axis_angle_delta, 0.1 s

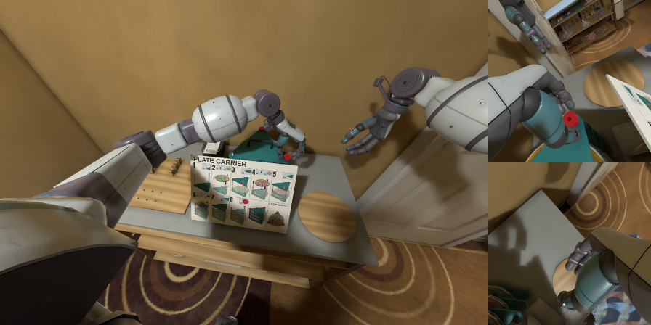R 748 -171 290, -34 63 -70, 30 -63 -71, 44, tips 22 26 153, 30 90 154, 6 90 154. L 666 46 226, -4 -1 -100, -36 93 0, 36, tips 21 -29 153, 30 -86 155, 6 -86 155. Base. Head 22 46. Camera 120 30 708, 65 26 -72, 37 -93 0

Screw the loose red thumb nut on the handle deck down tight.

right position: 0.0 0.0 0.0; gripper: 4.4; thumb: 0.0 0.0 0.0; index: 0.0 0.0 0.0; middle: 0.0 0.1 0.0
left position: 0.8 1.1 0.0; rotation: 0.37 -0.89 -0.26 1.9; gripper: 3.6; thumb: 0.0 0.0 0.0; index: 0.0 0.0 0.0; middle: 0.0 0.0 0.0
base: 0.0 0.0 0.0
